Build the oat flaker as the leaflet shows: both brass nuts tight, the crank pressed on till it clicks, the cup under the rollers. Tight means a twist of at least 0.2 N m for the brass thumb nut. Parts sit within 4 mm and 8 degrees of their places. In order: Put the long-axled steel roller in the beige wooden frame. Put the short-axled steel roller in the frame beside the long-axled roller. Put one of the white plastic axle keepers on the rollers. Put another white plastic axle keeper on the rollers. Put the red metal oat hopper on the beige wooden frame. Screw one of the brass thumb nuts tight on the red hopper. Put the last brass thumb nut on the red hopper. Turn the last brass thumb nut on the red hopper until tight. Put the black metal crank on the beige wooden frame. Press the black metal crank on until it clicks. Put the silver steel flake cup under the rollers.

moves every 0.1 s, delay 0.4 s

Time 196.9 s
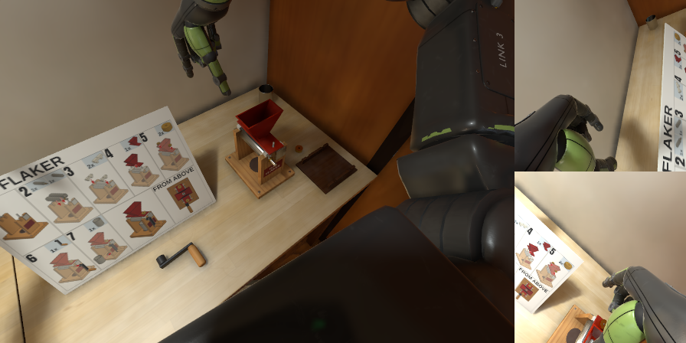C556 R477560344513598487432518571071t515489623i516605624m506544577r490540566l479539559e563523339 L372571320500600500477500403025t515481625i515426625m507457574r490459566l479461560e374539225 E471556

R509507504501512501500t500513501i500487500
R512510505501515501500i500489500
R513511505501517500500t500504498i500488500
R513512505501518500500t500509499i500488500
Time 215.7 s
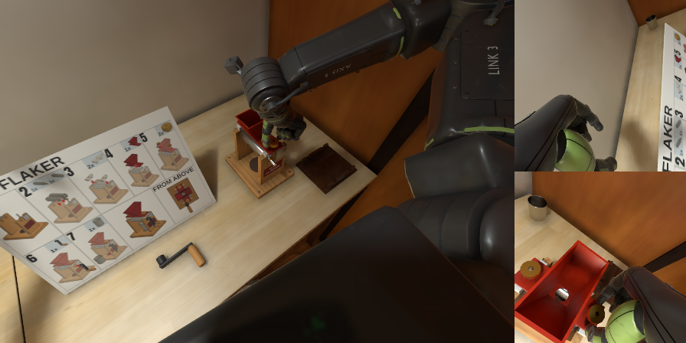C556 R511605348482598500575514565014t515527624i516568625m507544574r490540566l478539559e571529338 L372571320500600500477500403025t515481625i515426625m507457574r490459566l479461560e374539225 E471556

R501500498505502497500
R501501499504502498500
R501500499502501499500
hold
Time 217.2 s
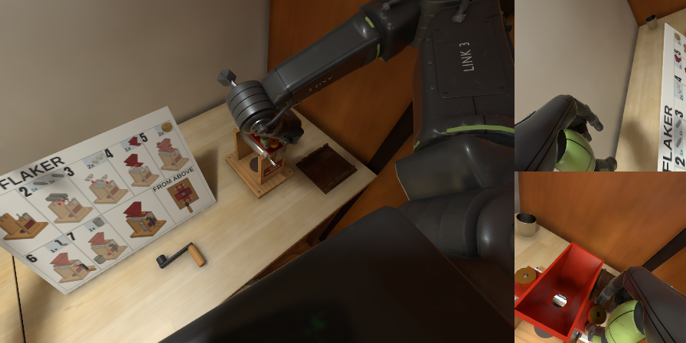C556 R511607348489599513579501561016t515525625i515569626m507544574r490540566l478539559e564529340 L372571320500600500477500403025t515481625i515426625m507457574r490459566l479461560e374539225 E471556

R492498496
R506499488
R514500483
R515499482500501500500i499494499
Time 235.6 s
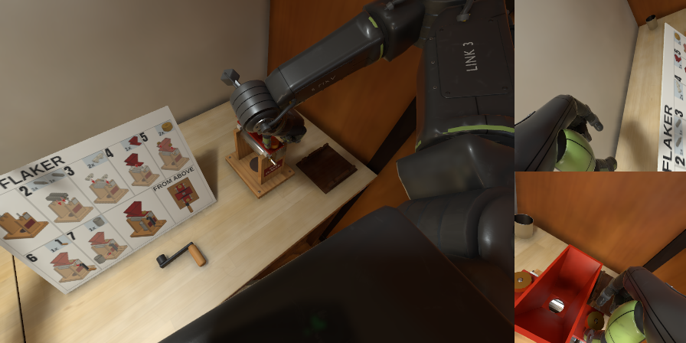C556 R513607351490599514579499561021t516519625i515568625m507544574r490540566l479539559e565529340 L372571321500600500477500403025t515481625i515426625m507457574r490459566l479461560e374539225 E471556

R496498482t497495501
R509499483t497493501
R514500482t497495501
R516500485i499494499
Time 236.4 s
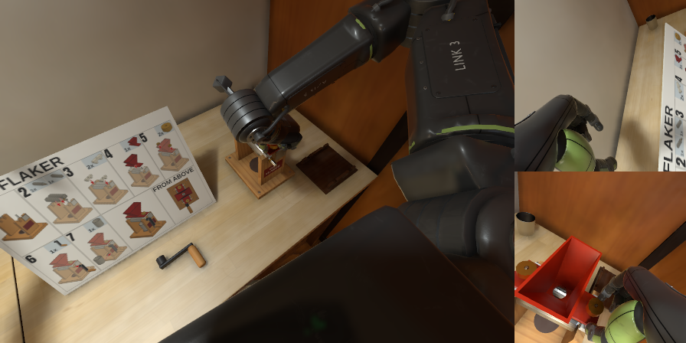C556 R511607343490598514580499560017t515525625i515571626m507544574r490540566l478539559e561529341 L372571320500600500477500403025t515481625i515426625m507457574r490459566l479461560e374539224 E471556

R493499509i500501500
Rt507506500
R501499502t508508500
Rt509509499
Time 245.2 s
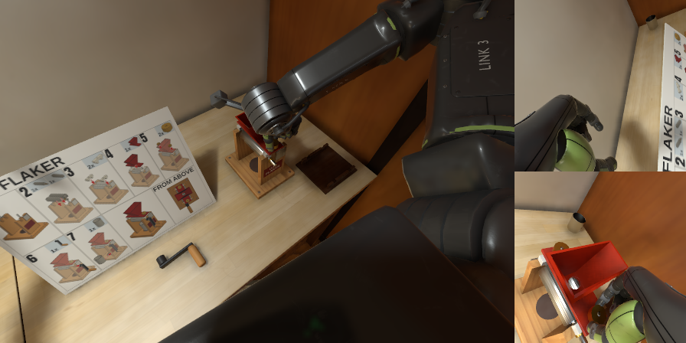C556 R511608348500600500538500592009t514529624i516563625m507544571r490540563l479539557e569527338 L372571320500600500477500403025t515481625i515426625m507457574r490459566l479461560e374539225 E471556

R501499499500501500500
R501499500500508500500m500500497r500501498l500501498
R501499500500514500500
R501499499500517500500e484498503
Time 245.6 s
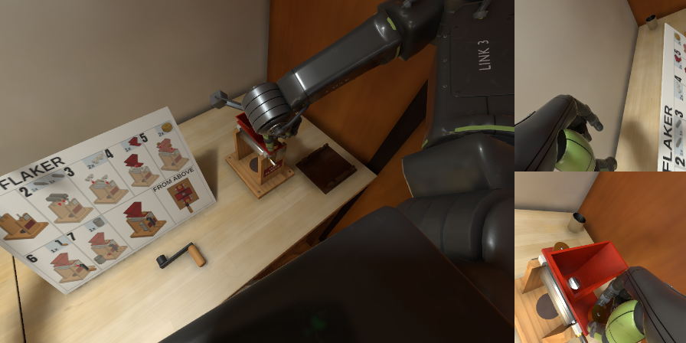C556 R510608348500600500538500592009t514530624i515563625m507544567r490540560l479540554e569527338 L372571320500600500477500403025t515481625i515426625m507457574r490459566l479461560e374539225 E471556

R502499499500518500500m500501498r499501498l500501499
R502499499500518500500
R503499499500518499500t509536483
R503499497500517499500t506534484r500502499
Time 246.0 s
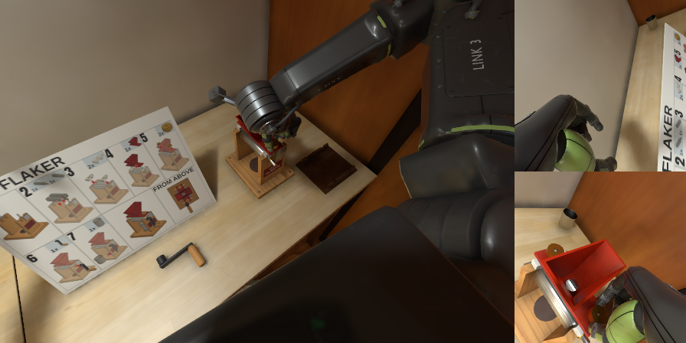C556 R510608348500600500553500585009t511530624i516563625m507544564r491541558l479541552e565527339 L372571320500600500477500403025t515481625i515426625m507457574r490459566l479461560e374539225 E471556

R504499497500517500500
R504499497499518500500
R504499497499518500500
R504499496499518500500
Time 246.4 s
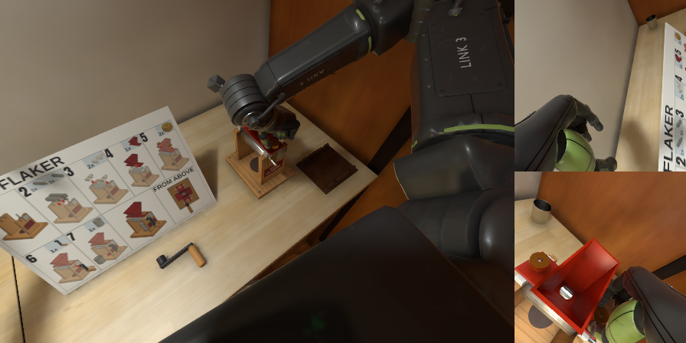C556 R510608349500600501573499568007t514531624i516562625m507545563r490542556l478542551e560527340 L372571320500600500477500403025t515481625i515426625m507457574r490459566l479461560e374539224 E471556

R504499496499517499500
R503499496499510499500t509535484
hold
R504498495500501500500
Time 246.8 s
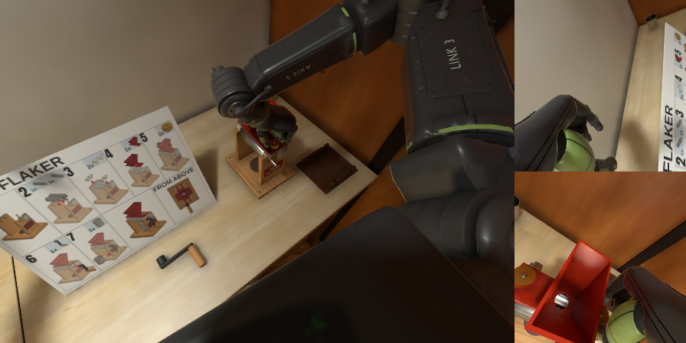C556 R510608349499600501589500546007t512531624i517562625m507545563r490543556l478542551e557529341 L372571320500600500477500403025t515481625i515426625m507457574r490459566l479461560e374539224 E471556

Rt511535484i505468484
R503499495
hold
R504499495499501500500t512535484
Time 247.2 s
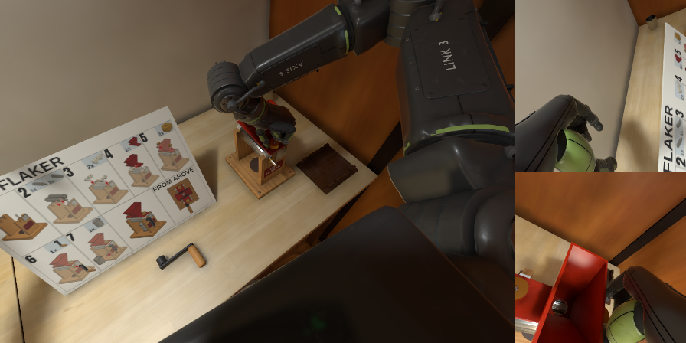C556 R510608349500600501592500539007t512531624i517562625m507545563r490543556l478542551e556529341 L372571320500600500477500403025t515481625i515426625m507457574r490459566l479461560e374539223 E471556

R504499494499502500500
hold
R504499494499502499500
R504499493499503499500
hold
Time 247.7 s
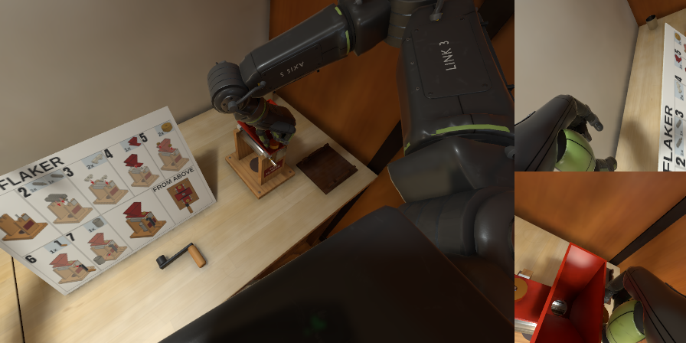C556 R511608349499600501593500538008t514531624i517562625m507545563r490543556l478542551e556529341 L372571320500600500477500403025t515481625i515426625m507457574r490459566l479461560e374539223 E471556

hold
R503499494499494500500t506528489i502475489
R502499495499487500500t502510497i500491497
R502499496499485500500t499499500i499501500
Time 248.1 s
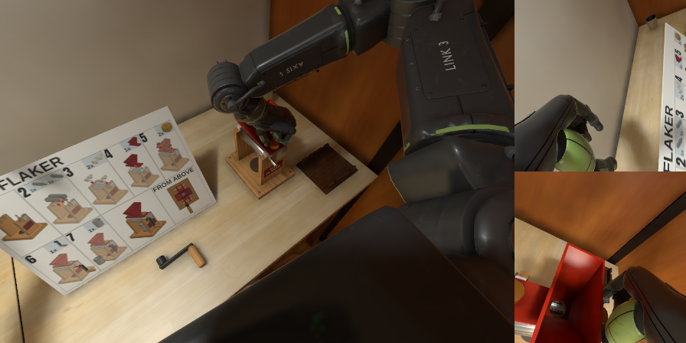C556 R511608348500600501594500535008t516530624i517562625m507545563r490543556l478542551e556529341 L372571320500600500477500403025t515481625i515426625m507457574r490459566l479461560e374539223 E471556

R501499499499485500500t497496500i497503500e502494498
R501499499499490499500t497494500i499504500
Rt497490500i498509500m500499505r500498504l500500503
Ri497510500m500499506r500499504l500499503
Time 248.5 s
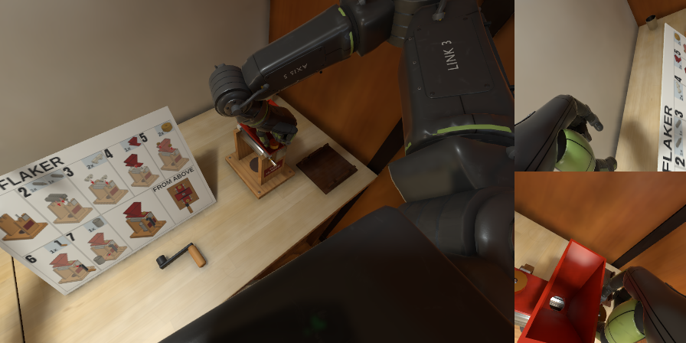C556 R511608348500600501587500549009t519530624i519564626m507545563r490543556l478542551e557529341 L372571320500600500477500403025t515481625i515426625m507457574r490459566l479461560e374539224 E471556

Rt499496500i497506500m500500506r500498507l501498506
Ri498500500m499500506
Rt500501500m499500505r500500504l500500503
R501493499m500499504r500500502l500500502
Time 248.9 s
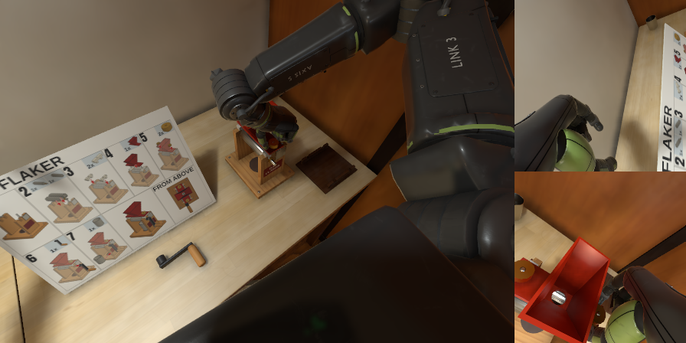C556 R511607348501600500583500556022t516521624i517572626m507544566r490541559l478541553e557527341 L372571320500600500477500403025t515481625i515426625m507457574r490459566l479461560e374539225 E471556

R502483499500500501500m500500502r500500502l500500502
R502473499m500500502
R502467498m500500501r500500502
R502465498
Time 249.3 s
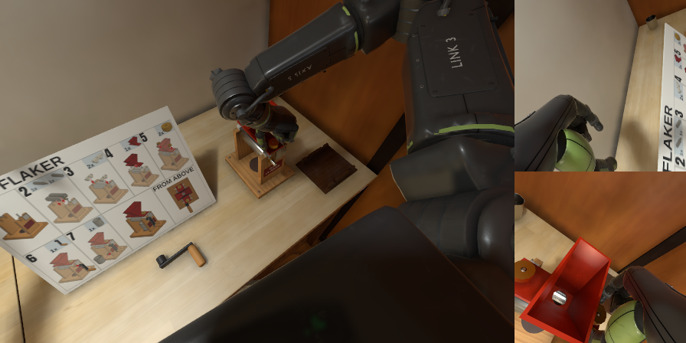C556 R510607348501600500583500556023t515521624i515573626m506544573r490541564l478540558e557527341 L372571320500600500477500403025t515481625i515426625m507457574r490459566l479461560e374539225 E471556

R501465498e505478491
R500468491l500499500e500473489
R498474477e494475490
R497482472e491477490
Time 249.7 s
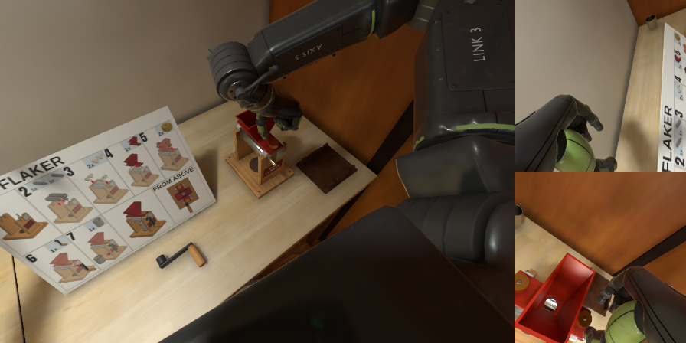C556 R511593348500600500583500556022t515521624i515572626m506543574r490541566l479540559e561521338 L372571320500600500477500403025t515481625i515426625m507457574r490459566l479461560e374539225 E471556

R497487477e490480491
R499492485500500500500
hold
hold
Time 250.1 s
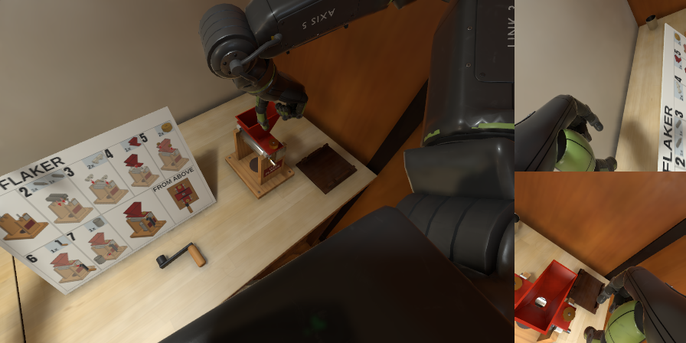C556 R510582340499600500583500556022t515521624i515572626m506543574r490541566l478539559e560510333 L372571320500600500477500403025t515481625i515426625m507457574r490459566l479461560e374539225 E471556

R501500500
R501499499
B499500504
B497501516
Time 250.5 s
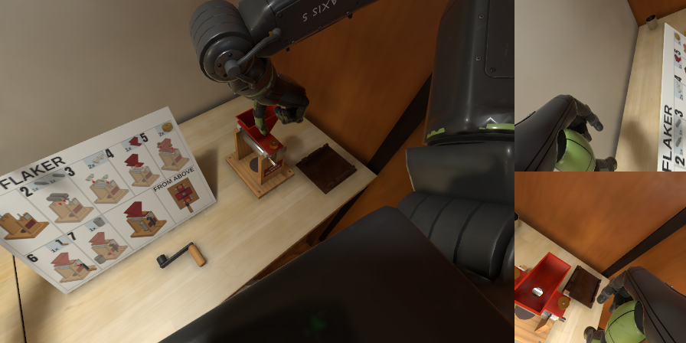C556 R509581337499600500583500556022t515521624i515572626m506543574r490541566l478539559e559507332 L372571320500600500477500403025t515481625i515426625m507457574r490459566l479461560e374539225 E471556

B495502532
B492503547
B490503558
B489504565
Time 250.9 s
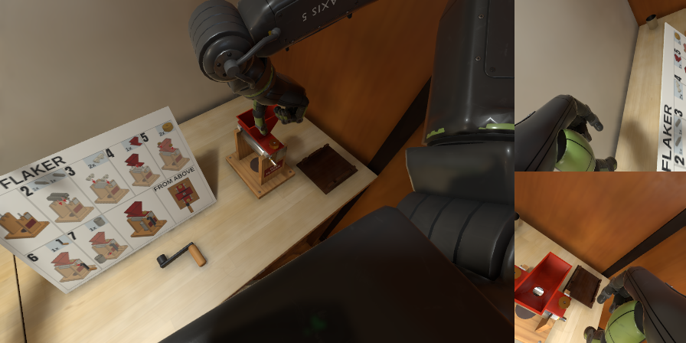C556 R509581337499600500583501556022t515521624i515572626m506543574r490541566l478539559e559507331 L372571320500600500477500403025t515481625i515426625m507457574r490459566l479461560e374539224 E471556

B489504568
B489504565
B490503559
B492502547
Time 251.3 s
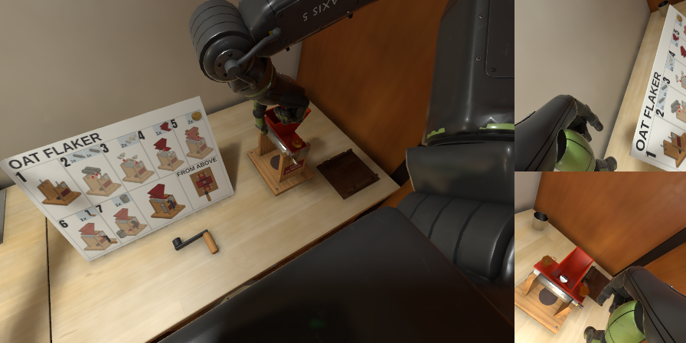C556 R509581336499600500583501556022t515521624i515572626m506543574r490541566l478539559e559507332 L372571320500600500477500403025t515481625i515426625m507457574r490459566l479461560e374539224 E471556

B494502533
B497501516
hold
hold
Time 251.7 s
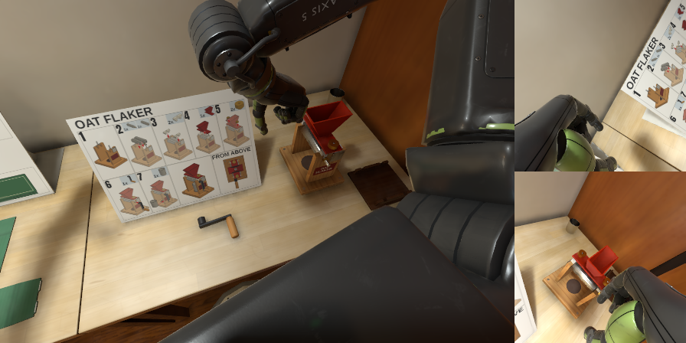C556 R509581337500600500583500556022t515521624i515572626m506543574r490541566l478539559e559507333 L372571321500600501477501403025t515481625i515426625m507457574r490459566l479461560e374539225 E471556

hold
hold
hold
Ri500501500
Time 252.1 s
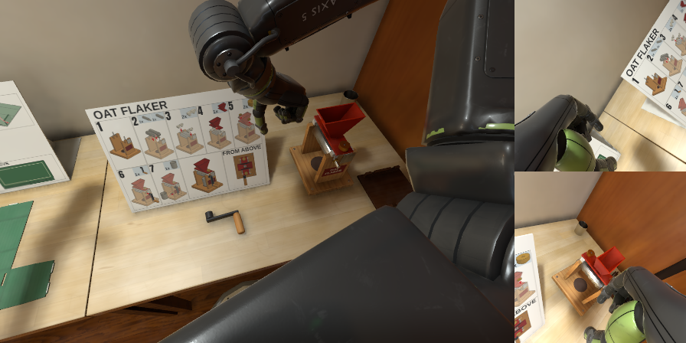C556 R509581337500600500583500556022t515521624i515572626m506543574r490541566l478539559e559507332 L372571321500600500477500403025t515481625i515426625m507457574r490459566l479461560e374539225 E471556

Rt500496501i501507501m499500507
Rt499485502i500518502m498507527
Rt500474500i503526500m498533546
Rt500472498i506522498m499555542
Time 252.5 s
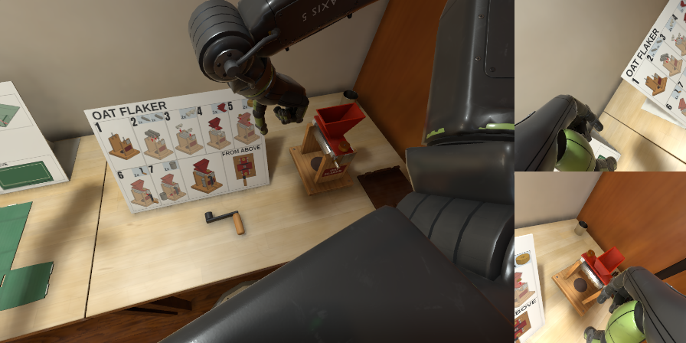C556 R509581337499600500583500556022t515521624i515573626m506543574r490541566l478539559e559507332 L372571320500600500477500403025t515481625i515426625m507457574r490459566l479461560e374539225 E471556

Ri507516497m499550525
Ri506508498m503534506
Rm502515499
Rm502508499
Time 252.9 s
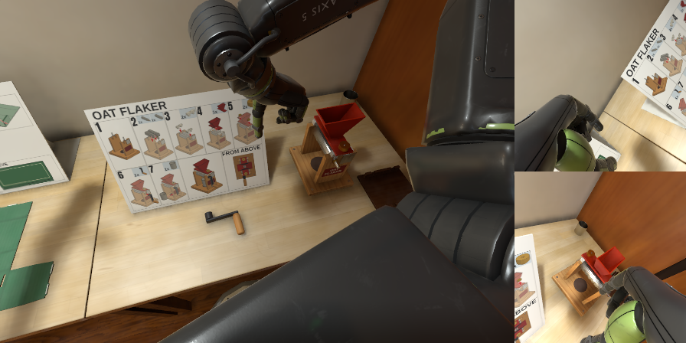C556 R509581337499600500583500556072t515497625i518598626m503571620r490541566l478539559e559507332 L372571320500600500477500403025t515481625i515426625m507457574r490459566l479461560e374539225 E471556

hold
R499504497500501500500t500514501i500490501m500489500
R495513493500502500500t500516501i500488501m500488500
R490523488500504500500i500487501m500488500
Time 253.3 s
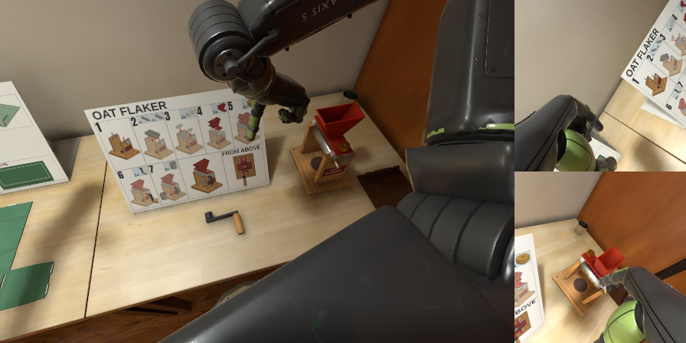C556 R509581337499600500583500556096t515488623i524606624m506605625r490541566l478539559e559507332 L372571320500600500477500403025t515481625i515426625m507457574r490459566l479461560e374539225 E471556

R485532483500506500500t500511500i500489500m500488500
R481537479500507500500t500513500i500488500m500488500
R480540477500507500500t500514500i500490500m500488500
R481541476500508501500t500510500i500489500m500488500e455522505
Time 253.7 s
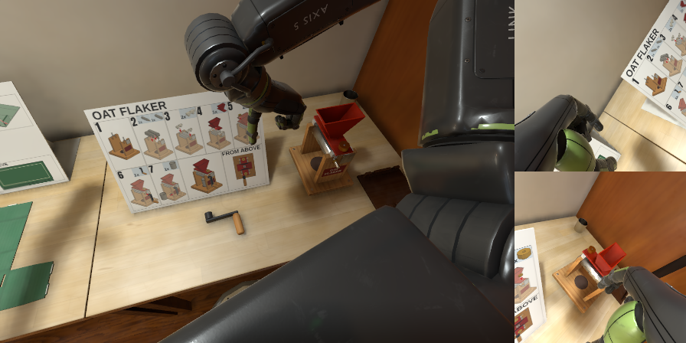C556 R506586334500600500584500554076t515503624i524594625m506595625r490541566l478539559e553509334 L372571320500600500477500403025t515481625i515426625m507457574r490459566l479461560e374539225 E471556

R481540476500508501500t500503500i500495500m500495500
R481540476500507500500t500502500i500495500m500495500
R481540477500507500500e465543502 L502499500
R483540479500506501500t501514498i499492499m500492498r500500498l501501499e472546501 L502499500
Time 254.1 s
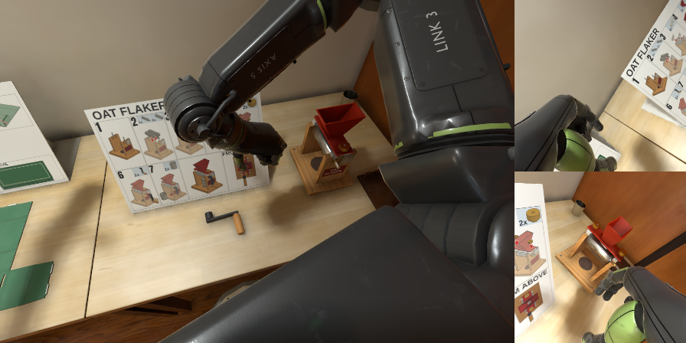C556 R498604324500600500590500544048t515517624i524581626m506580625r490541566l478539559e534518337 L372572320500600500477500403025t515481625i515426625m507457574r490459566l479461560e374539225 E471556

R488540484500505501500t500504499i500497499m500497499r500500499l501500500e480545500
R492537490500503501500t500499500i500499500m501500500e488542500
R497530496m500503501r500500501l500500501e496531501
R501519499
